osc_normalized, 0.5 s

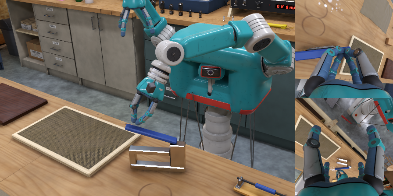R 389 -154 339, 0 0 -100, 0 100 0, 126, tips 0 -73 123, 72 0 123, 0 72 123, -72 0 123. L 684 68 175, 55 -19 -81, 77 -24 58, 3, tips 0 8 123, 9 0 124, 0 -9 123, -7 0 124. Camera 1341 632 696, -69 -55 -46, -60 80 -5

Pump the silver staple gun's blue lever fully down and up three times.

[0.000, 0.000, 0.000, 0.000, 0.000, 0.000, -1.00, 0.000, 0.000, 0.000, 0.000, 0.000, 0.000, 0.000, 0.000, 0.000, 0.000, 0.000, 0.000, 0.021, -0.034, -0.388, 0.000, 0.000, 0.000, 1.00, 0.000, 0.000, 0.000, 0.000, 0.000, 0.000, 0.000, 0.012, 0.003, -0.021, 0.000, 0.000]
